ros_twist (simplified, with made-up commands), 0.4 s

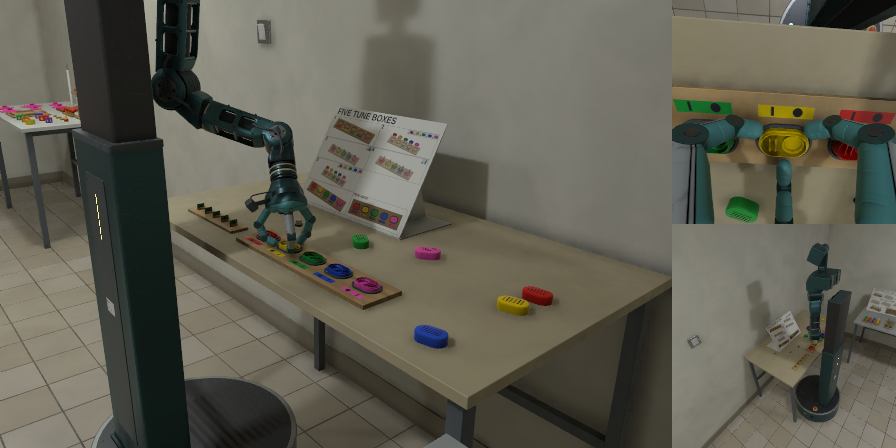R 165 -208 15, 2 -1 -100, 45 89 1, 52, tips 0 -35 140, 29 17 139, -30 17 140. Base. Camera -539 -1241 495, 60 73 -32, 77 -63 0

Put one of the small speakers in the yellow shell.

twist: {linear: {x: 0.002, y: 0.001, z: 0.053}, angular: {x: 0.00, y: 0.00, z: 0.00}}
gripper: {position: 0.035}
thumb: {thumb_x: 0.000, thumb_y: -0.004, thumb_z: 0.000}
index: {index_x: -0.021, index_y: -0.011, index_z: 0.001}
middle: {middle_x: 0.021, middle_y: -0.014, middle_z: 0.001}
cmd_vel: {linear: {x: 0.000, y: 0.000}, angular: {z: 0.000}}
